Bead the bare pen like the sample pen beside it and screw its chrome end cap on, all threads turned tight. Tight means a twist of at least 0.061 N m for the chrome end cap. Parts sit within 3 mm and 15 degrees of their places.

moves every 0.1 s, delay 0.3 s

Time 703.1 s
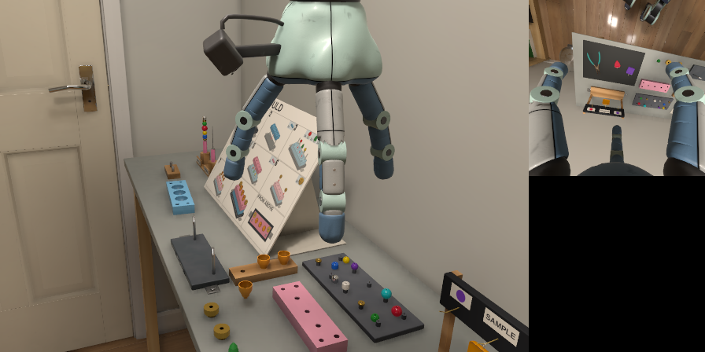C522 R512547347500600500497500600142t500418647i571541647m429541647e426469351

hold
B500502501
B501505505
B501511510
B501517515
B502522520
B503526524
B503530527
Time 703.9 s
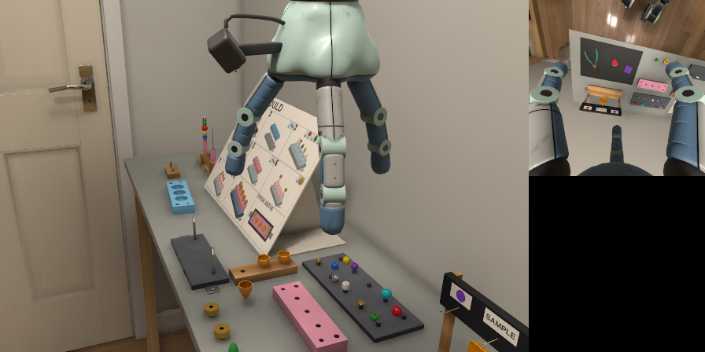C522 R512547352500600500495500600142t500418647i571541647m429541647e426469353

B502533530
B502535532
B503535533
B503536533
B503536533
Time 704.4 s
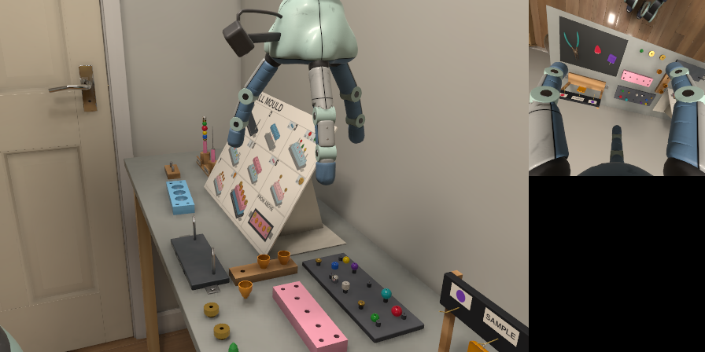C522 R512547379500600500485500599142t500418647i571541647m429541647e426469370

B502535532
B502532529
B502529527
B502525523
B502520519
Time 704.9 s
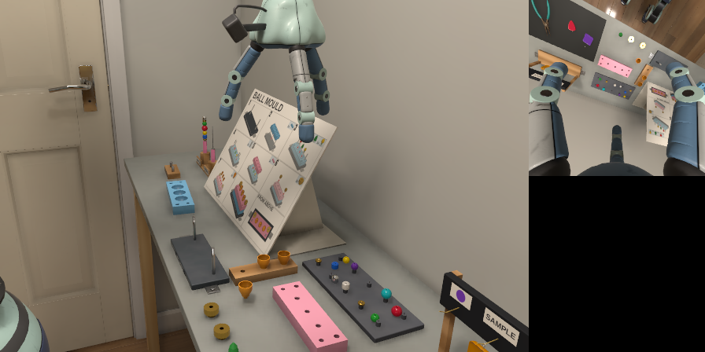C522 R508547411500600500473501596142t500418647i571541647m429541647e424469391

B502516515
B501511510
hold
B501503501
B502506500
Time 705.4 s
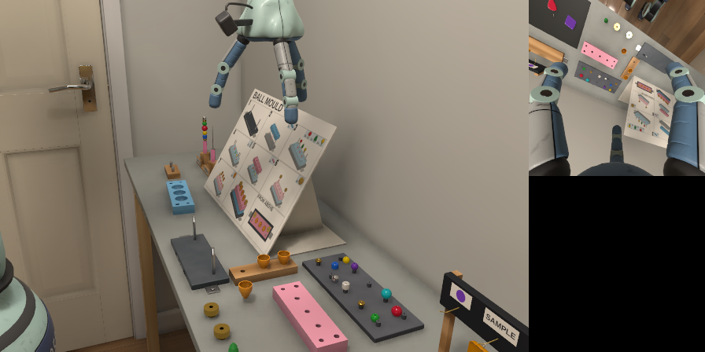C522 R504547428500600500466501594142t500418647i571541647m429541647e421469405

B503512500
B505517500
B506523501
B507527501
B508530500
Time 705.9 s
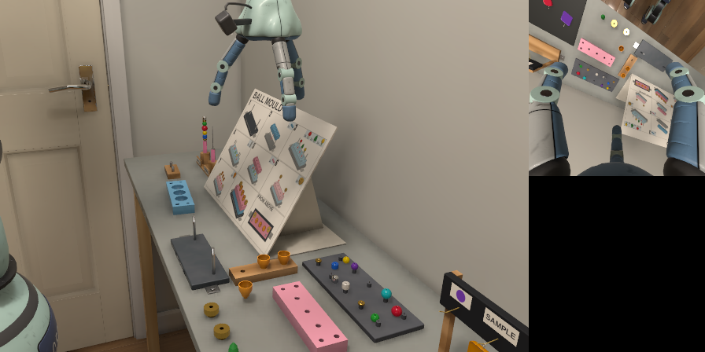C522 R503547433500600500465500594142t500418647i571541647m429541647e421469409

B510533500
B510535501
B510536501
B510535500
B510535500
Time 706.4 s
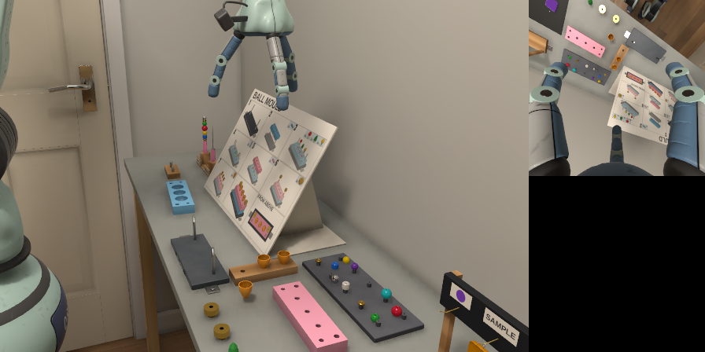C522 R501547450500600500465500594142t500418647i571541647m429541647e419469424

B509533501
B508530501
B507526500
B506523500
B505518500
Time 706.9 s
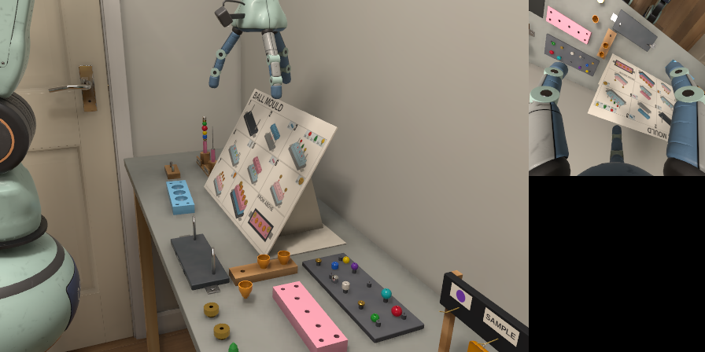C522 R500547471500600500465500594142t500418647i571541647m429541647e418469444

B503512500
B502506500
hold
hold
hold
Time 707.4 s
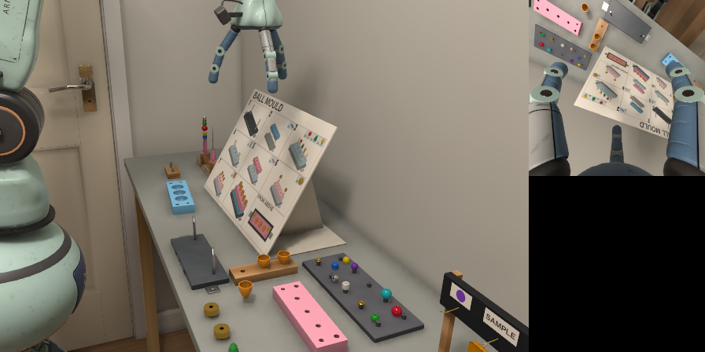C522 R499547481500600500465501594142t500418647i571541647m429541647e416469456

hold
hold
hold
hold
hold
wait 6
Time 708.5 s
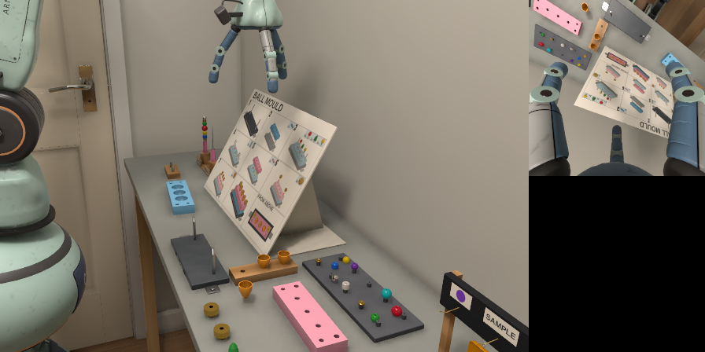C522 R499547481500600500465500594142t500418647i571541647m429541647e417469456

R505508492500498500500t500511500i491495500m509495500
R510516483500497500500t500512500i490494500m510494500
R515524474500497500500t500511500i491495500m509495500
R519529469500496500500t500507499i491495499m509495499
R521532466500496500500t500506500i491495500m509495500
R522534465500496500500t500505500i491495500m509495500
R522533464500496499500t500506500i490494500m510494500
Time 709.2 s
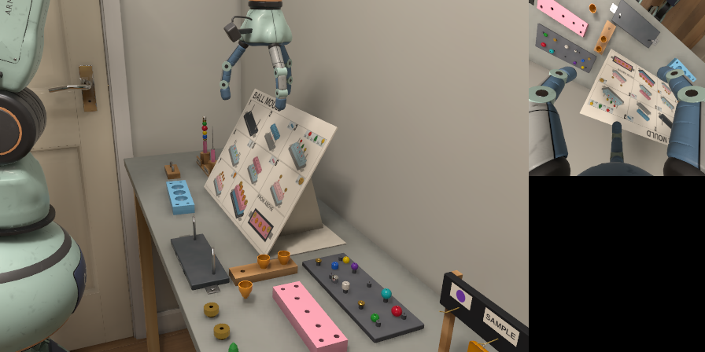C522 R503554472500600500461500592123t500431647i560535647m440535647e420470456

R522533464499497499500t500507500i490494500m510494500
R521532465499497499500t500508500i490494500m510494500
R521532466500496499500t500508500i490494499m510494499
R521533466500496500500t500508500i490494495m510494495
R520532466499496500500t500508500i490494491m510494491
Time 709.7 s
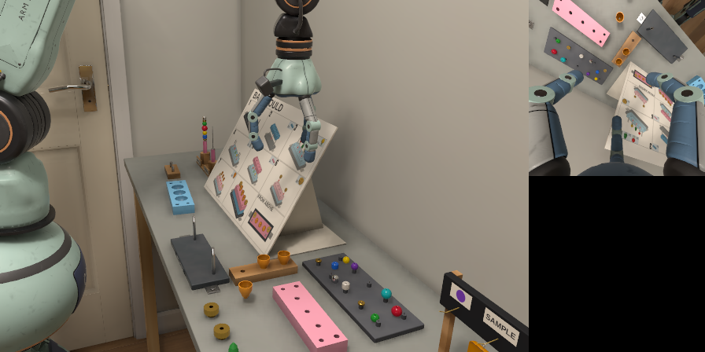C522 R515572453500600500454500589094t500441647i546526647m454526647e434475454

R519531467499496499500t500508500i489494487m511494487
R519529469500497499500t500511494i490495490m510495490
R518528472500497499500t500512491i491495494m509495494
R519528473499496499500t500512488i491495498m509495498
R519525477499496500500t500513491i491494500m509494500
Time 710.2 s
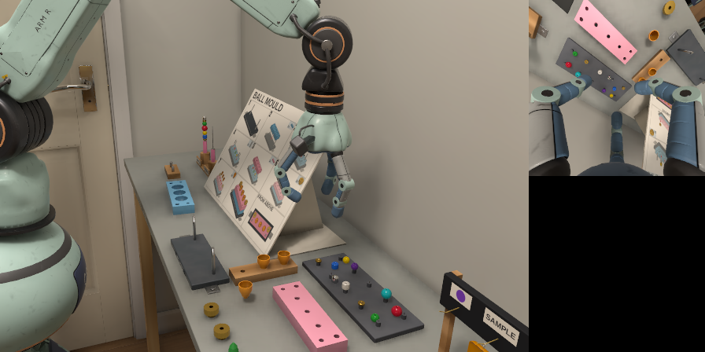C522 R525590434500600500448500585060t500453647i529517636m471517636e449484448

R519524482500496500500i496497500m504497500
R519523490500496499500t500507498i496497500m504497500
R519522496500497499500t500505499
R517522501499497499500t500505500i498499500m502499500
R513523504499496500500t500504500
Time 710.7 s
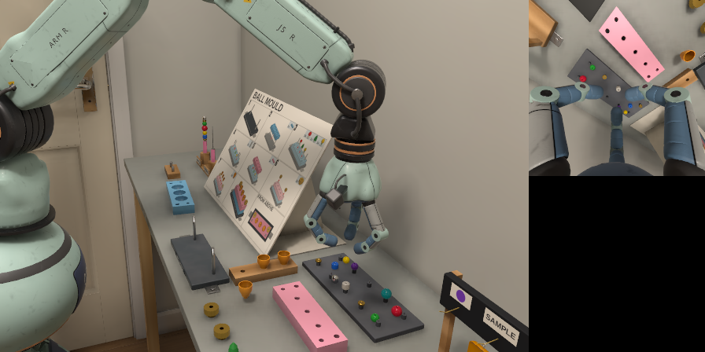C522 R535604421499600501442499581031t500472633i518510633m482510633e462496441

R509522504500496500500t500503499i498499499m502499499
R506521503500496499500t500506497i493496496m507496496
R503519501500496499500t500502499i498499499m502499499
R501516501500497500500t500505498i495497497m505497497
R501514500500498500500t500500502i504502502m496502502
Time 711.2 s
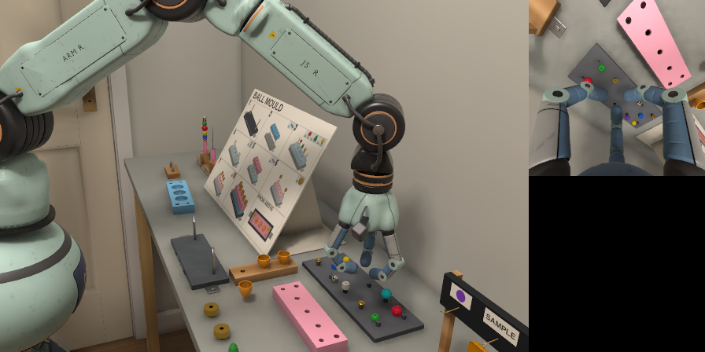C522 R543616422499600500436500577022t500478632i516509632m484509632e471507439

R500512500
R500506500t500499502
hold
R500500500
hold
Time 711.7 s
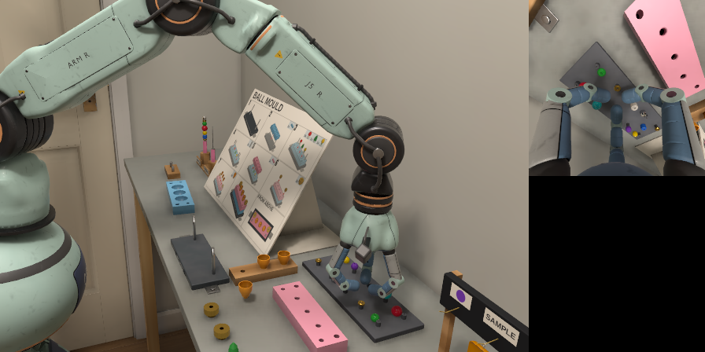C522 R543624422500600500433500574019t500481632i515508632m485508632e474512439

R500501500
R499507501
R499514501
R499515501
R500512500
R500509500
R500506500t500506499i496498500m504498500
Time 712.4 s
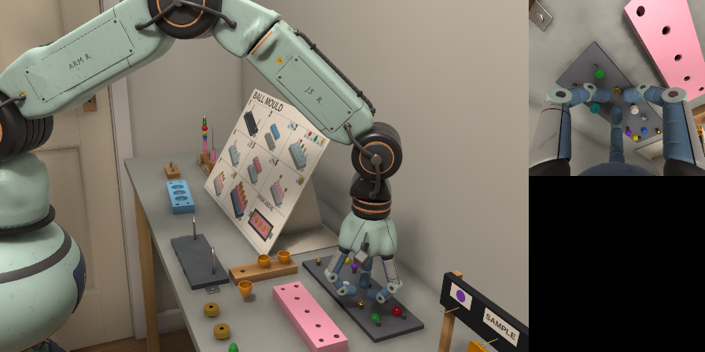C522 R543627422500600500433500574021t500481633i516509632m484509632e475513439

R500503500
R500502500t500505500i496498500m504498500
Rt500501500
Rt500503498i495497497m505497497
Rt500502500i498499500m502499500
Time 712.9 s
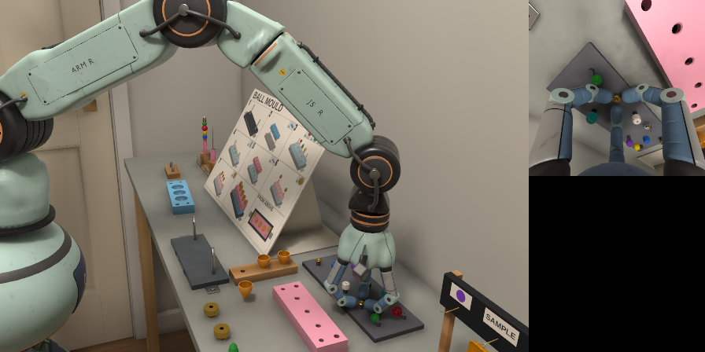C522 R543631422500600500433500574015t500486632i514508632m486508632e476516439

Rt500504498i494497496m506497496
Rt500501500i498499499m502499499
Rt500500499i499500499m500500499
Rt500498500i501500500m499501500
Rt500497500i503501500m497502500
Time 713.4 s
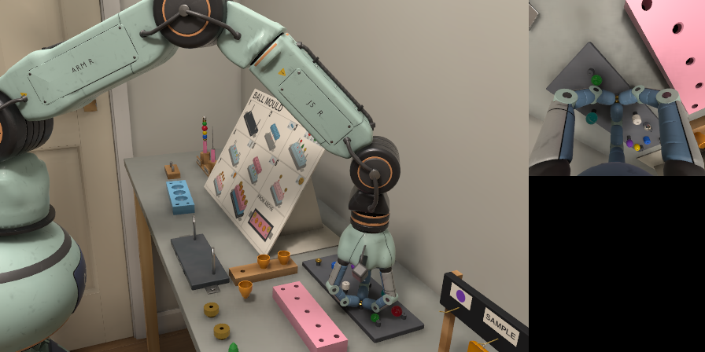C522 R543631422500600500433500574007t500489632i510506632m490506632e477516439

hold
Rt500498500i502502500
Rt500498501i502501501m498501501
R500499500i501501501
R500498500t500504501i497498501m503498501
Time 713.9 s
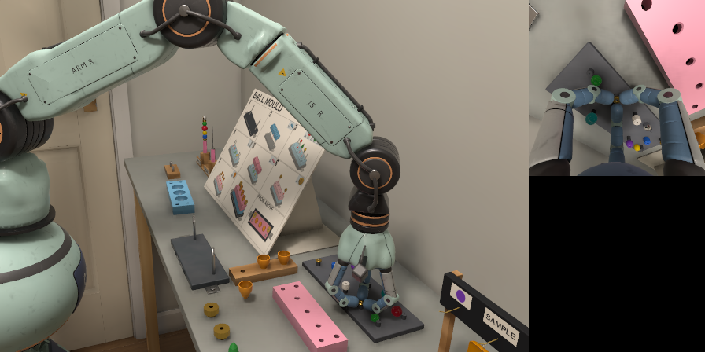C522 R543632422500600500433500574012t500486632i512506631m488507631e477516439

Rt500504498i496498498m504498498
Rt500504500i497498500m503498500
Rt500504498i494497497m505497497
Rt500508495i489494492m510494492
Rt500509494i488493491m512493491
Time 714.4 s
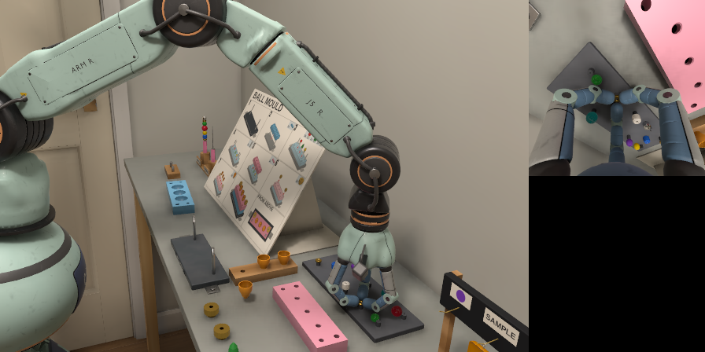C522 R543631422500600500433500574008t500488632i511506632m489506631e476516439

Rt500505496i492496494m507496495
Ri493496495
Rt500504497i494497496m506497496
Rm505497496
hold
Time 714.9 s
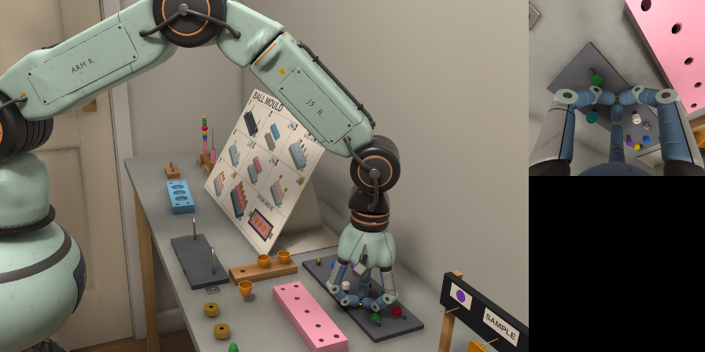C522 R543631422500600500433500574007t500489632i510505632m490506632e476516439

Rt500503498i496498497m504498497
Rt500501499i499499499m501499499
Rt500499500i501501500m499501500
Rt500496500i503502500m497502500
hold
Rt500496500i503502500
Ri502501501m498501501
hold
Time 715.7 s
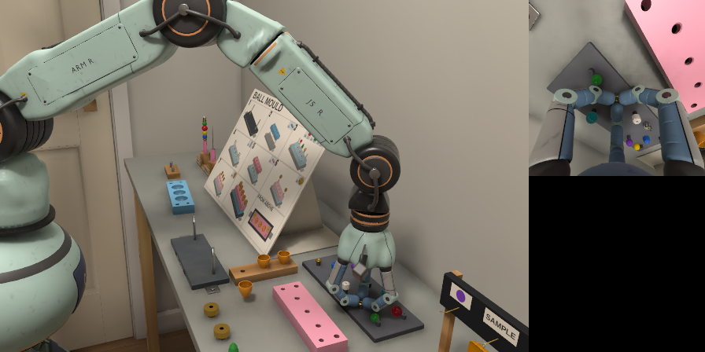C522 R543631422500600500433500574009t500488632i511506632m489506631e476516439

Ri501501501
R500501500
R500502500t500505501i496498500m504498501
hold
Rt500502501i498499500m501499500
Rt500503497i495497496m505497496
Rt500504497i494496496m506496495
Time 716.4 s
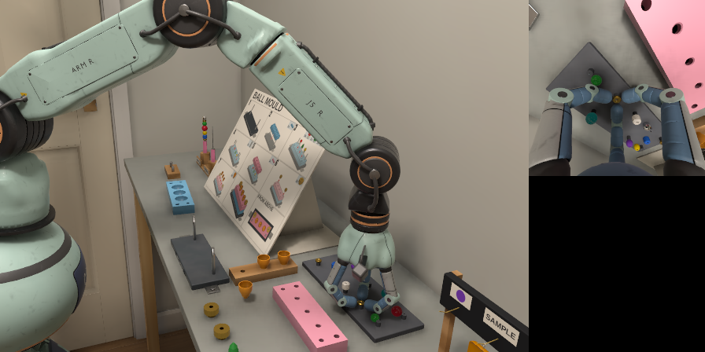C522 R543632422500600500433500574015t500485632i514508633m487508633e477516439

Rt500502498i496498498m504498498
Rt500502499m503498498
Rt500503498i496498497m504498498
Ri495497497
R500499500t500504498i494496496m505497497
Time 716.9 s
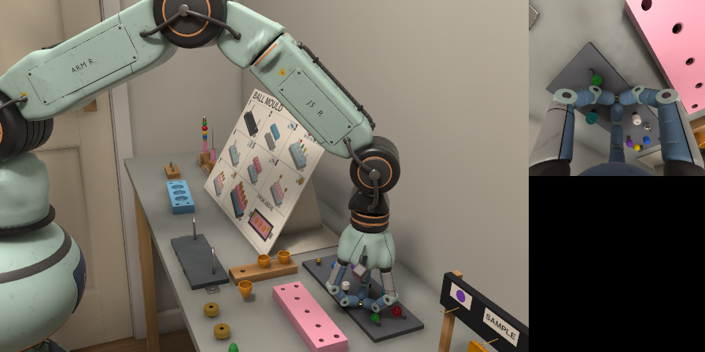C522 R543632422500600500433500574007t500488632i510506632m490505631e477516439

R499487500t500505497m506497496
R496473501i493496495m506496496
R487461504
R479456507
R472454510t500504497i494496495m505497496
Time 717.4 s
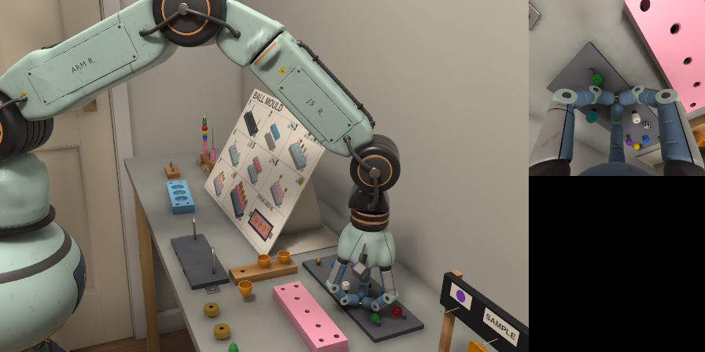C522 R543629422500600500433500574007t500488632i510506632m491505632e476515439

R469456514
R469460522i495496496m505497497
R470465531t500504498
R473474540
R477481547
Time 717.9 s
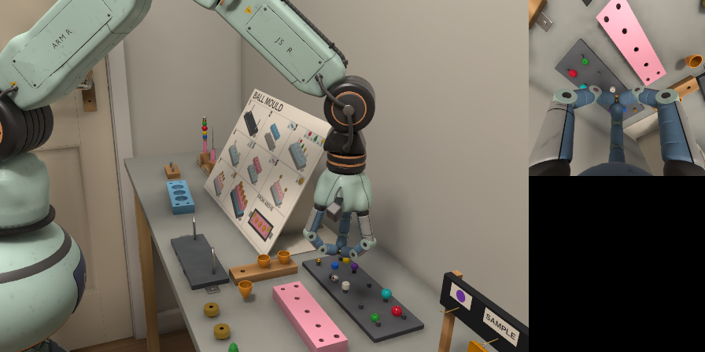C522 R531607427501600500433501574007t500488632i510506632m491505632e462495443

R480486550
R482489552t500503497i495497496m504498497
R482491552t500503498i496498497m503498498
R482491553501500500500
R482490552
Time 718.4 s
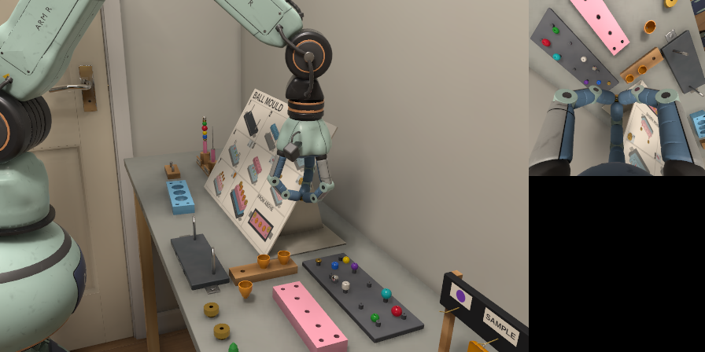C522 R518593449500600499433501574007t500488632i510505632m491505632e446482453

R482490552
R482491551
R482491552
R482490553
R482490552
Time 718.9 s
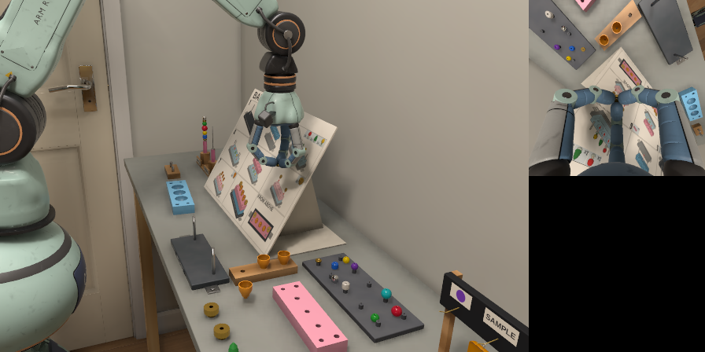C522 R509588478501600500433501575007t500488632i510505632m491505632e438478462

R482491552
R482492551
R482491552
R482490552
R482490552
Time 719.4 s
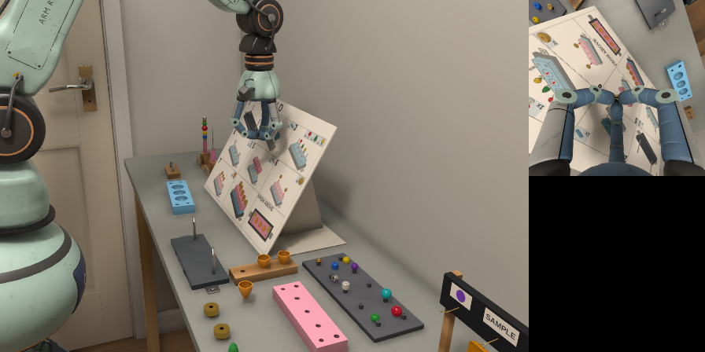C522 R500583507501600500433501574007t500488632i510505632m491505632e434478469

R482491552
R482491551
R482491552
R482492553
R483494553
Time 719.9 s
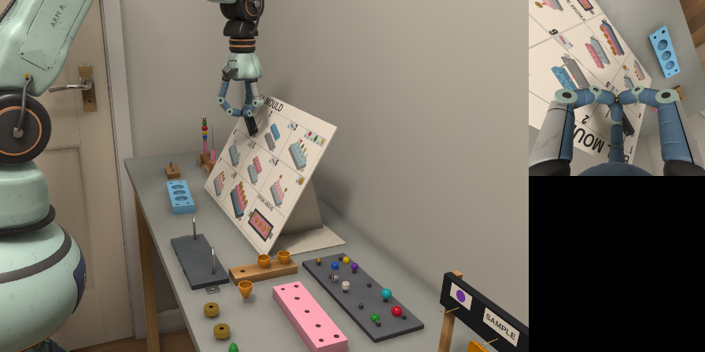C522 R490578536501600500433501575007t500488632i510505632m491505632e433481480

R485500554
R489507551
R493513547
R497517539i497497498m502498498
R499518532
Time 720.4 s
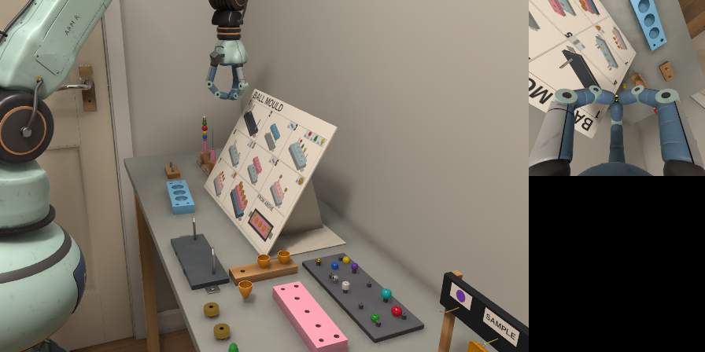C522 R482574565500600500433500575007t500488632i510505632m491505632e434489496

R501517524
R501513516
R500508510
R500504505500500500500
hold
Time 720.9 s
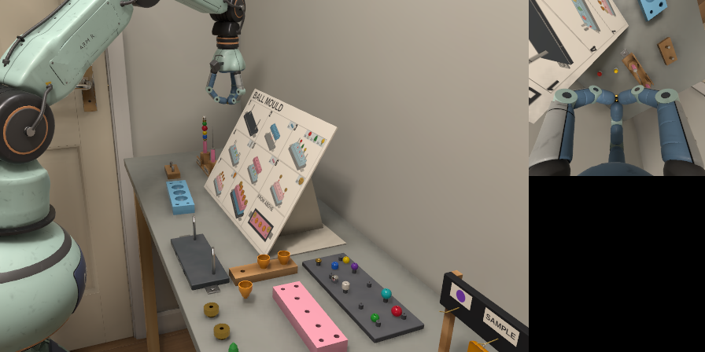C522 R481583585500600500433500575007t500488632i510505632m491505632e437505511

hold
hold
R491506501
R482513502
R478515503
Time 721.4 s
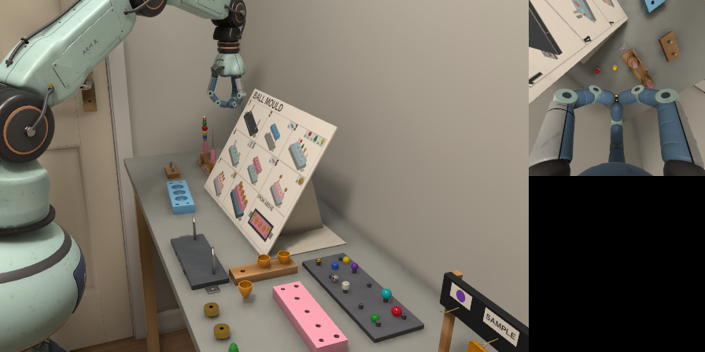C522 R481585588500600500433500575007t500488632i510505632m491505632e438508514

R478515503
R482513502
R487509501
R493504500
hold
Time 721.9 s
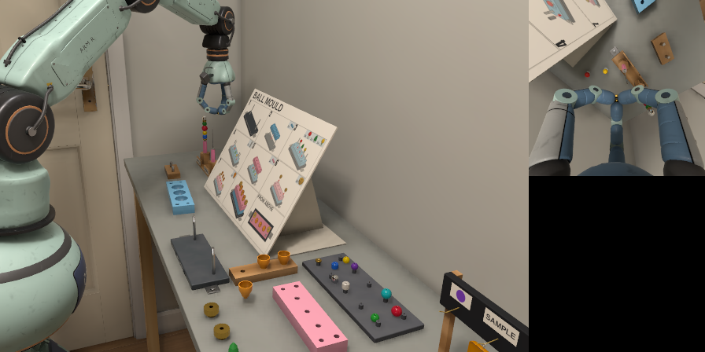C522 R472591589500600500433500574007t500488632i510505632m491505632e434506514

hold
hold
R500502500
R500504501
R500505501
R500506501
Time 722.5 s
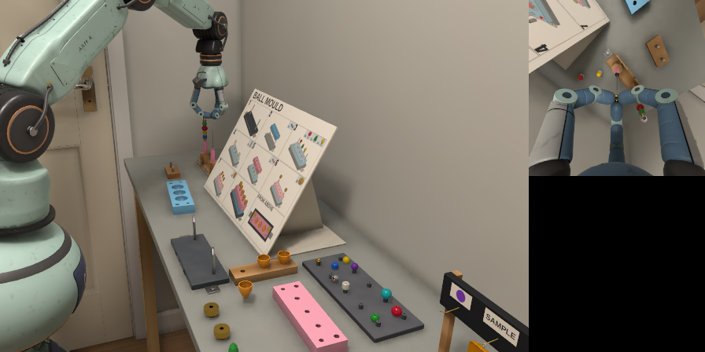C522 R469593589500600500433500575007t500488632i510505632m491505632e433505514

R500506500
R500506500
R500506500
R500506501
R500504501
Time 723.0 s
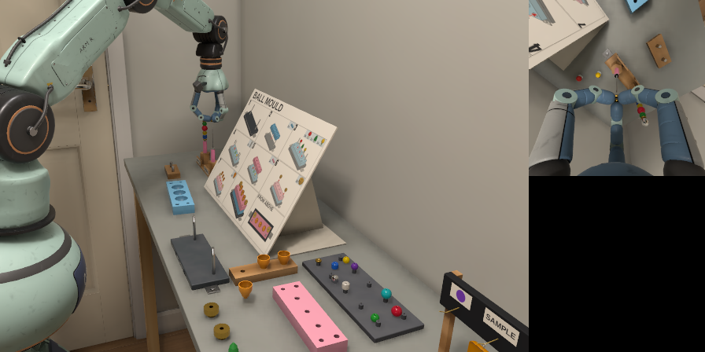C522 R469596590500600500433500575007t500488632i510505632m491505632e433507515

R500503500
R500503500
R500504500
R500504500
R500504500
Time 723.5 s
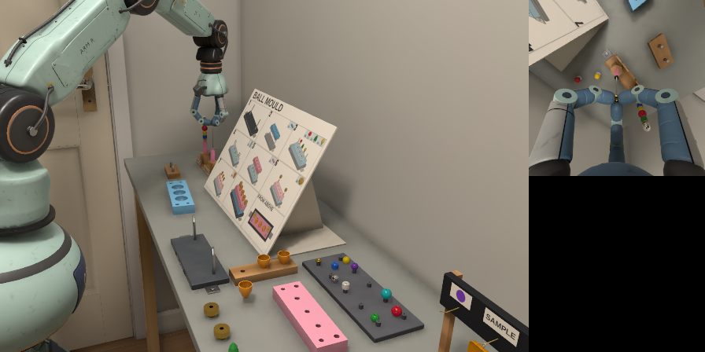C522 R469599590500600500433500575007t500488632i510505632m491505632e434508516

hold
hold
hold
R500505500
R500510500
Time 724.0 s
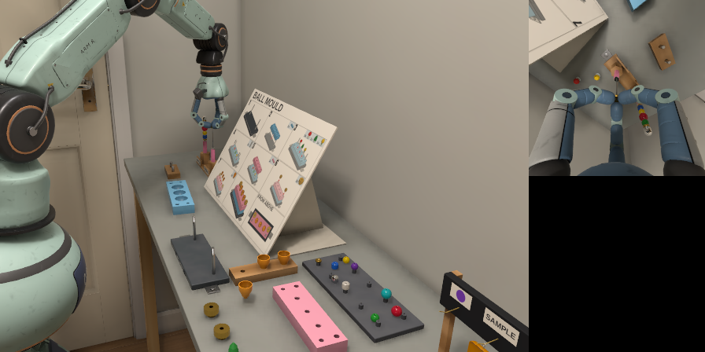C522 R469601590500600500433500575007t500488632i510505632m491505632e434508516

R500515500
R500518500
R500519500
R500518500
R500516499
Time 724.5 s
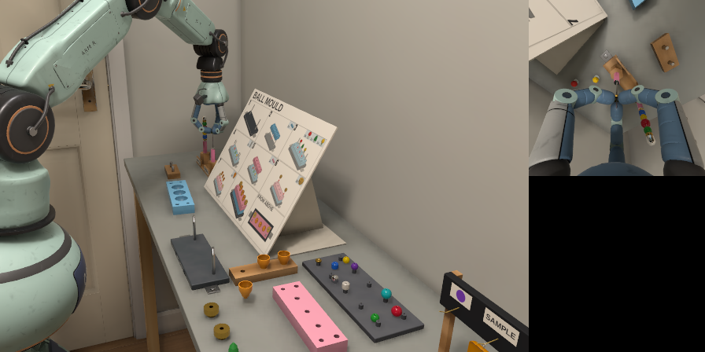C522 R469606590500600500433500575007t500488632i510505632m491505632e434510517

R500513500
R500509500
R500507500t500502498i498498498m501499499
R500504500t500501499i499499499
R500502500t500499500i501501500m499501500
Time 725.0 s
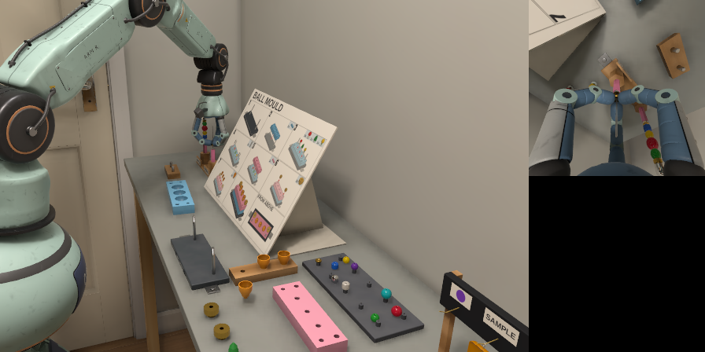C522 R469614590500600500433500574007t500488632i510505632m491505632e435514519

Rt500497500i503502500m497502500
Rt500494500i505503500m495503500
Ri505503500m495503500
Rm496502501
R500497500t500498501i503502501m497502501
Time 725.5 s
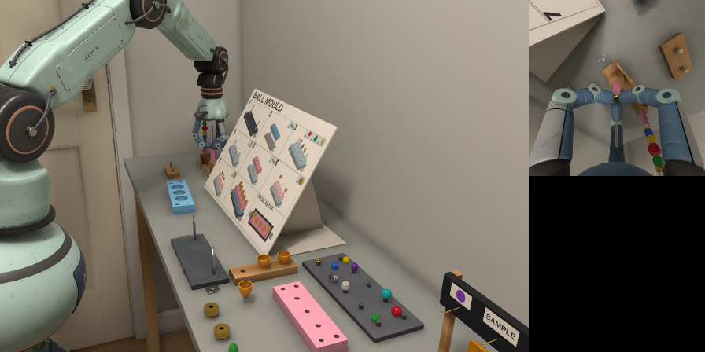C522 R469616590500600500433500575010t500486632i511506632m489506632e436514519

R500483500
R500467500t500499500
R500454498
R500451493501500500500
R501466475
